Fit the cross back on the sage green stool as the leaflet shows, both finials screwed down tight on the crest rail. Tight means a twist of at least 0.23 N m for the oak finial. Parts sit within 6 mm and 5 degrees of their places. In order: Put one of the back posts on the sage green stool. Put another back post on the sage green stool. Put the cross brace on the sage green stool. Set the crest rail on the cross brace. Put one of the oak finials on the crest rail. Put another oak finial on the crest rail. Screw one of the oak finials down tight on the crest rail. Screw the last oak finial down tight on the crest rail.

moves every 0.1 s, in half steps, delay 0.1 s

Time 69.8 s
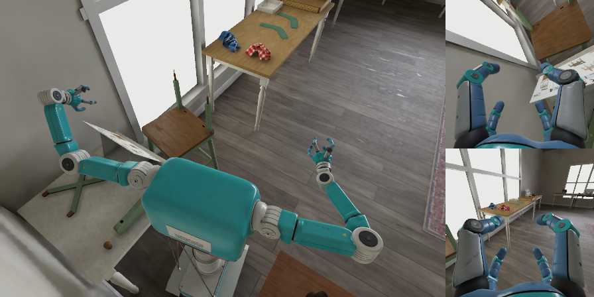C552 R618736438511499599571570492073t500457623i543500623m500543623r457500623e621723314 L327716491516567573594513467087t500551623i550500623m500450623r450500623e339731405

L492514486495492497500
L482534471490482494500
L473554456483472490500
L466570444477464488500
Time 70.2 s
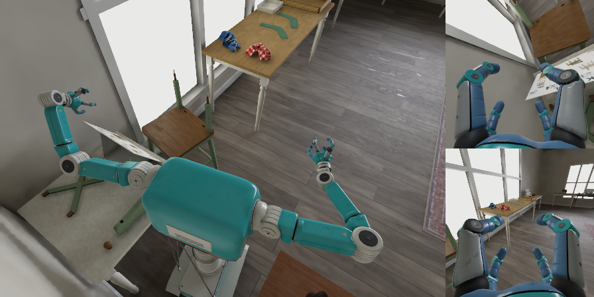C552 R618736438511499599571570492073t500457623i543500623m500543623r457500623e621723315 L325720488513569571596510473087t500551623i550500623m500450623r450500623e338734403

L461582437473458486500
L458588433472456485500
L458590430472454485500
L458590430472454485500
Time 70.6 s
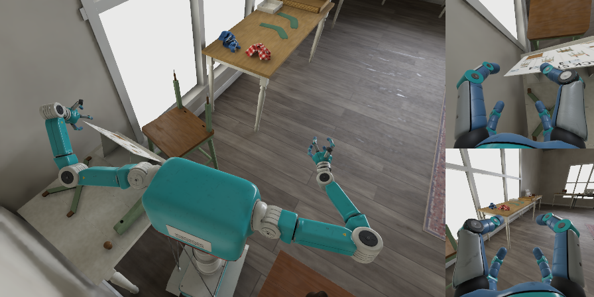C552 R618736438511499599571570492073t500457623i543500623m500543623r457500623e621723315 L315741472499583556600496507087t500551623i550500623m500450623r450500623e338743389

L457590432470454484500
L455590431470454484500
R500498500 L455588431472454485500
L457588432472456485500e505516480
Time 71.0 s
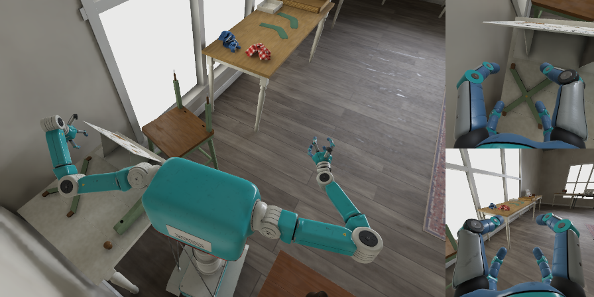C552 R618736438511499599571570492073t500457623i543500623m500543623r457500623e621723315 L306759458493593537592491539087t500550623i550500623m500450623r450500623e338746383

L457590432472456485500e504516489
L456590434472454485500e505516496
L459588436473456486500
L464584443477462488500
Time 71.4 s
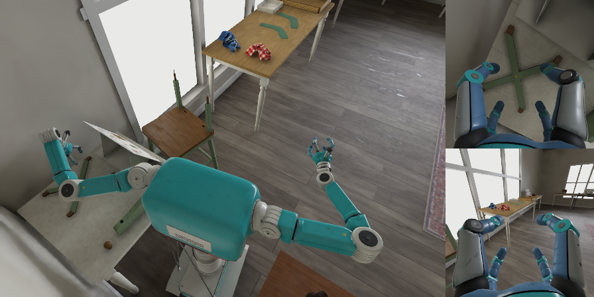C552 R618736438511499599571570492073t500457623i543500623m500543623r457500623e621723315 L295782441496599511568495573087t500550623i550500623m500450623r450500623e340750380

L474580461484474492500
L486572480491488495500
L495558492497496498500
L498544499
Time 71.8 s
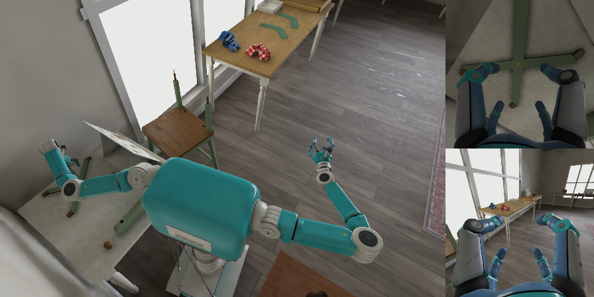C552 R618736438511499599571570492073t500457623i543500623m500543623r457500623e621723315 L291798433500600500555500583087t500550623i550500623m500450623r450500623e340753381

L500522500
L500504500
hold
hold
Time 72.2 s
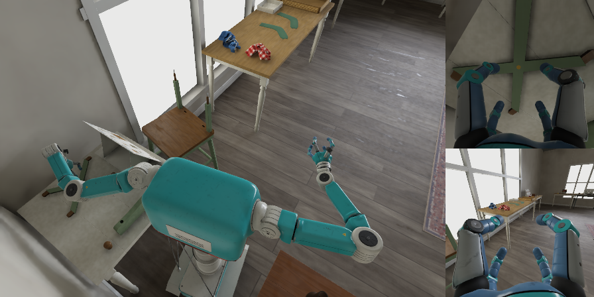C552 R618736438511499599571570492073t500457623i543500623m500543623r457500623e621723315 L290805433500600500555500584087t500550623i550500623m500450623r450500623e341755382

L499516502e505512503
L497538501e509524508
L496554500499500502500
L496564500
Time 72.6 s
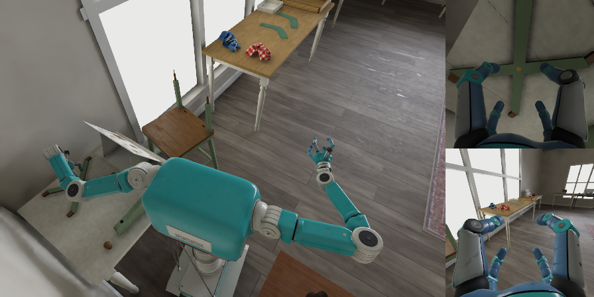C552 R618736438511499599571570492073t500457623i543500623m500543623r457500623e621723315 L290811433500600500555500584087t500550623i550500623m500450623r450500623e342759383

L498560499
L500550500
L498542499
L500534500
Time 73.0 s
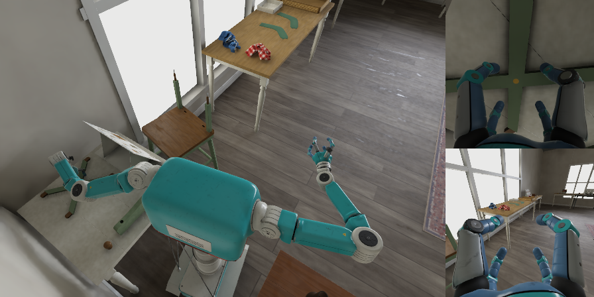C552 R618736438511499599571570492073t500457623i543500623m500543623r457500623e621723315 L290824433500600499555501584087t500550623i550500623m500450623r450500623e344763386

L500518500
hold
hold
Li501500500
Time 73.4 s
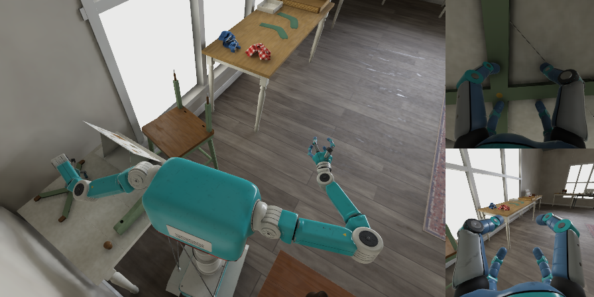C552 R618736438511499599571570492073t500457623i543500623m500543623r457500623e621723315 L290827433499600499555501584088t500550623i550500623m500449623r450500623e344764387

L501500498
L499486497
L494470494501498498500e496492495
L478468482e493486500
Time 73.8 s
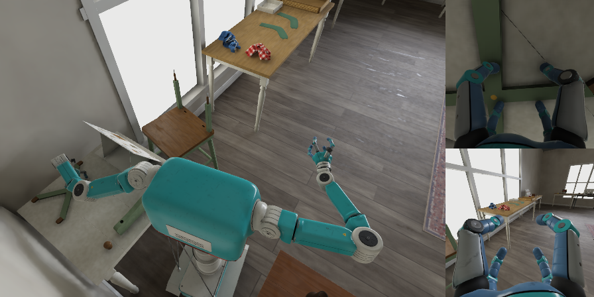C552 R618736438511499599571570492073t500457623i543500623m500543623r457500623e621723315 L289825433499600499555501584088t500550623i550500623m500449623r449500623e344763386

L466480468e492484505
L464500467501500498500
L471516474
L485524486
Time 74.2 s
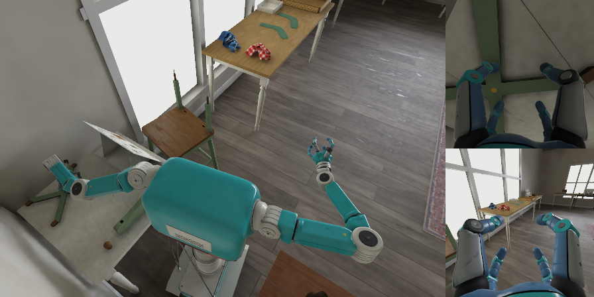C552 R618736438511499599571570492073t500457623i543500623m500543623r457500623e621723315 L283823427500600500554500584087t500550623i550500623m500450623r449500623e343760388

L495526497
L498516499
hold
hold
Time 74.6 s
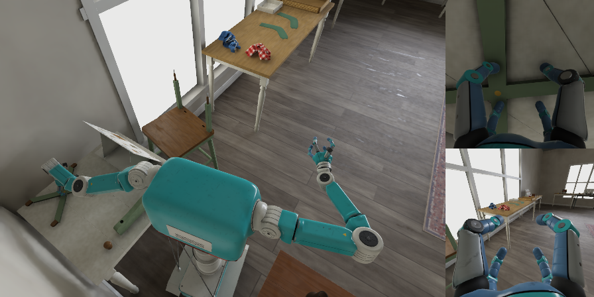C552 R618736438511499599571570492073t500457623i543500623m500543623r457500623e621723315 L281827426499600500554501584087t500550623i550500623m500450623r449500623e343761390

L507508504
L517508510
L530508516
L541506522m500505501
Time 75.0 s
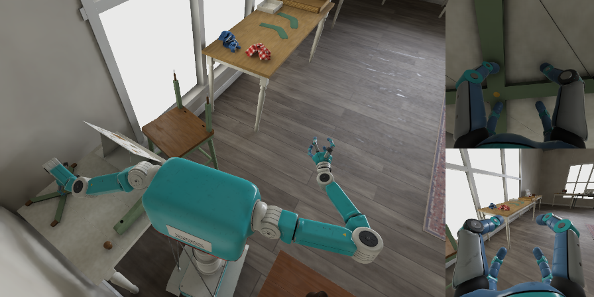C552 R618736438511499599571570492073t500457623i543500623m500543623r457500623e621723315 L283827428498600499554501584092t500550623i552500623m500445623r449500623e343763388

L543506526i498500501m500506501
L543504526m500505501
L537498524i499500500m500505501
L529496517m500501500
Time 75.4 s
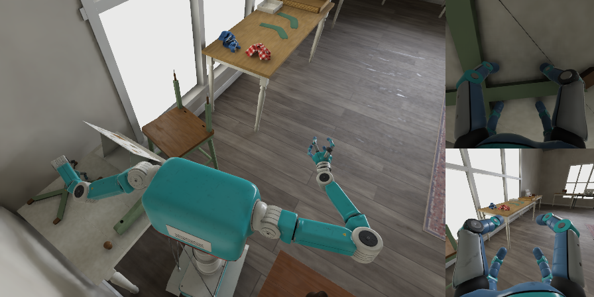C552 R618736438511499599571570492073t500457623i543500623m500543623r457500623e621723315 L292828433499600500554501584087t500550623i551500624m500450623r449500623e345766384

L521496512e505512499
L512496507
L504484505
L502468501
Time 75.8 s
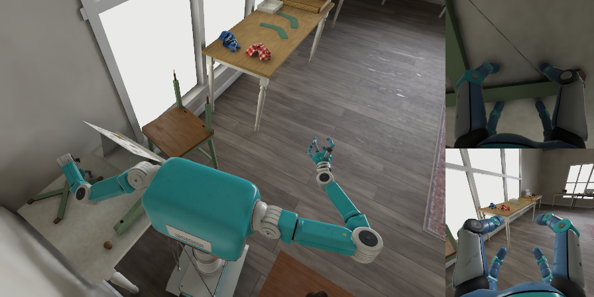C552 R618736438511499599571570492073t500457623i543500623m500543623r457500623e621723315 L296828435500600500554500584088t500551623i550500623m500449623r449500623e346767383

L498452499
L492444493498498499500
L475452483
L461468472500498500500
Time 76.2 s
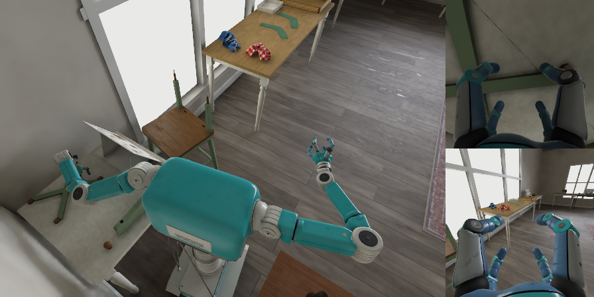C552 R618736438511499599571570492073t500457623i543500623m500543623r457500623e621723315 L295818434500600499553501585087t500551623i550500623m500450623r449500623e343762382

L462482470501496498500
L471488478
L485492491
L495494497
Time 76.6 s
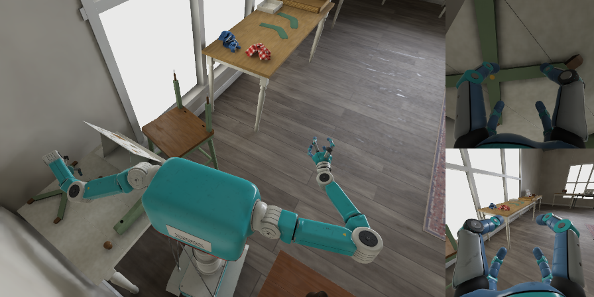C552 R618736438511499599571570492073t500457623i543500623m500543623r457500623e621723315 L287814429501600500552500586087t500551623i550500623m500450623r449500623e342758383

hold
L500498500
L498500499t500504500i505500500m500495500r496500500
L485502491499498502500t500513500i513500500m500487500r487500500
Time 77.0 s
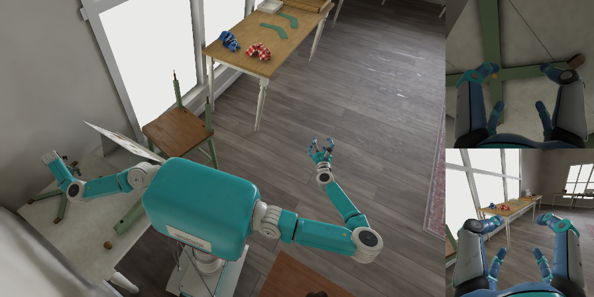C552 R618736438511499599571570492073t500457623i543500623m500543623r457500623e621723315 L287814429501600500552500585087t500551623i550500623m500450623r449500623e342758383

L470506480t500514500i514500500m500486500r486500500e497498517
L462512475499498502500e496496526
L461514472e494492529
L468518479499498502500
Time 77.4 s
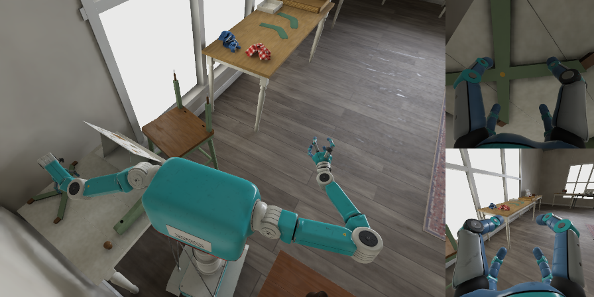C552 R618736438511499599571570492073t500457623i543500623m500543623r457500623e621723315 L280817425500600499551501586114t500564624i564500623m500437624r436500623e341757388

L480524486
L490526494
L496528495
L499528497
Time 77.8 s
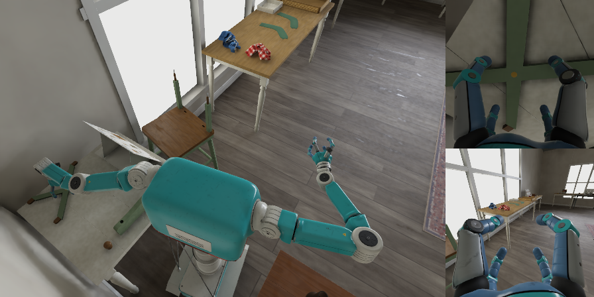C552 R618736438511499599571570492073t500457623i543500623m500543623r457500623e621723315 L276822422500600499550501587116t500565623i564500623m500436623r435500623e341757392

L500526500
L500514500
L500502500
hold
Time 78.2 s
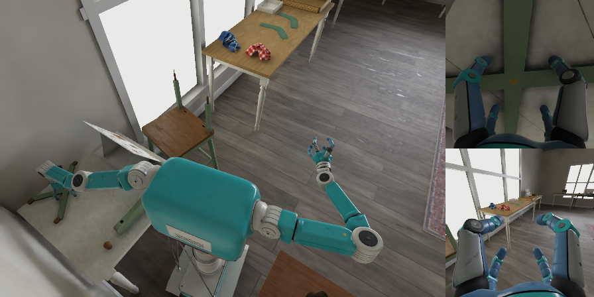C552 R618736438511499599571570492073t500457623i543500623m500543623r457500623e621723315 L276827422499600499550501587116t500565623i564500623m500436623r435500623e342758396

hold
Lt500495500i496500500m500503500r504500500
L499500502t500494500i490500500m500510500r510500500
L501502503i495500500r505500500
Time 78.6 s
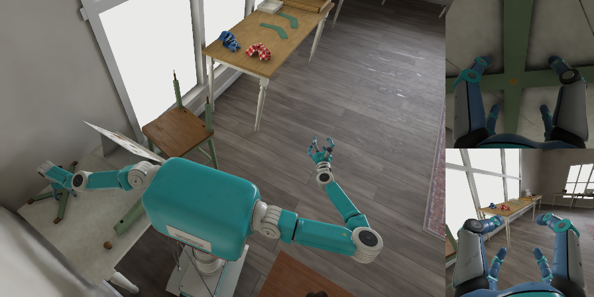C552 R618736438511499599571570492073t500457623i543500623m500543623r457500623e621723315 L276828422499600499550502587112t500563623i563500623m500437624r437500623e342758396

L501506503i495500500m500504500r505500500
L500508500t500498500i496500500m500503500r504500500
L500506500
L500498500t500497500
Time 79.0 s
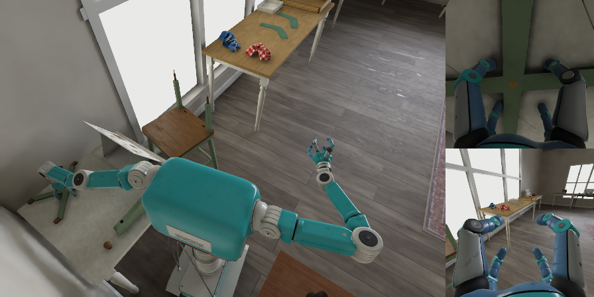C552 R618736438511499599571570492073t500457623i543500623m500543623r457500623e621723315 L276829422499600499550501587101t500559623i556500623m500444623r443500623e342758398

Lt500496500i499500500
Li494500500m500505500r506500501
Lt500497500i494500500m500506500r507500500
Lt500497500m500506500
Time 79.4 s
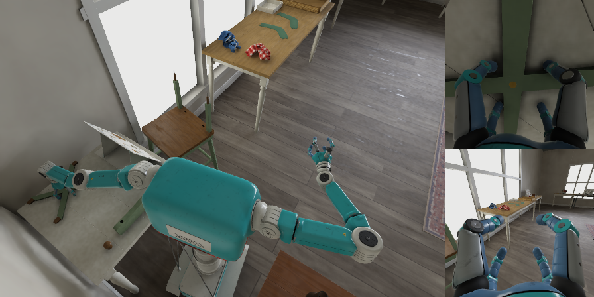C552 R618736438511499599571570492073t500457623i543500623m500543623r457500623e621723315 L276829422499600499550501587094t500555623i552500623m500447623r446500623e342758398

Lt500497500i495500500m500505500r507500500
Lt500501500i505500500m500496500r497500500
L499498497500498500500t500496500i495500500m500499500r505500500
Lt500495500i495500500r505500500
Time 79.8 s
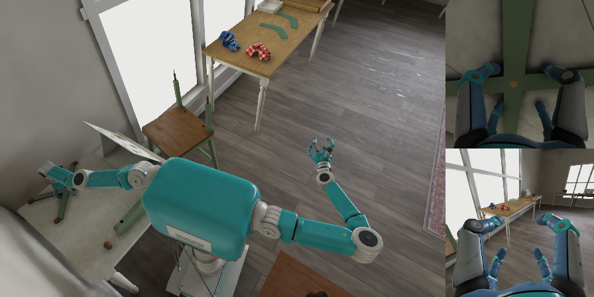C552 R618736438511499599571570492073t500457623i543500623m500543623r457500623e621723315 L276829422499600499550502587089t500553623i549500623m500450623r450500623e342758398

L500498500t500494500i495500500m500499500
Lt500501500i495500500r505500500
Li495500500r505500500
Lr505500500
